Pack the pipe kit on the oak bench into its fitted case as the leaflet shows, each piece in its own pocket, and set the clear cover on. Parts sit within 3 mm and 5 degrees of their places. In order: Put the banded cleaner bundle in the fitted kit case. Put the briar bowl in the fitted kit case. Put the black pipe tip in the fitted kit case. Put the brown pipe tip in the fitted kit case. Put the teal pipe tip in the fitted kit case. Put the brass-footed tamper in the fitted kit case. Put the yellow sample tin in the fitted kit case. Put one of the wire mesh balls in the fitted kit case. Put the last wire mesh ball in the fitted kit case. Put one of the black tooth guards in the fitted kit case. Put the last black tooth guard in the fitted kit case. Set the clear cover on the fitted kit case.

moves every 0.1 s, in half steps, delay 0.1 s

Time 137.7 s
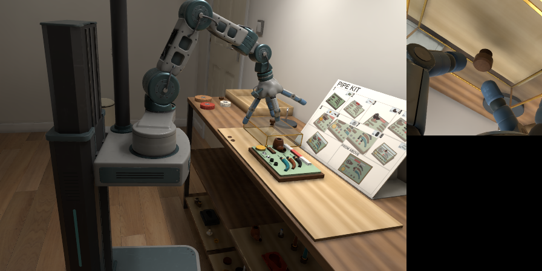C521 R580588550537593503492500600032t500475657i624500638m500526657r376500638e495498526

hold
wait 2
R501500502
hold
R500500500
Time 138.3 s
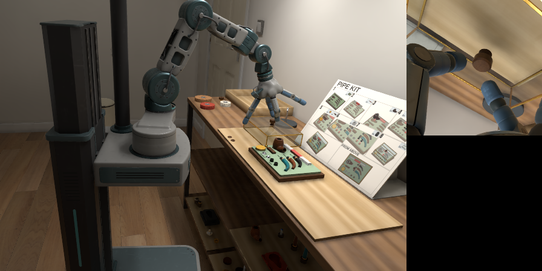C521 R580588550537593503492500600032t500475657i624500638m500526657r376500638e495498526

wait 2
R493510499
R488520499
R489524500500502500500
R494520501
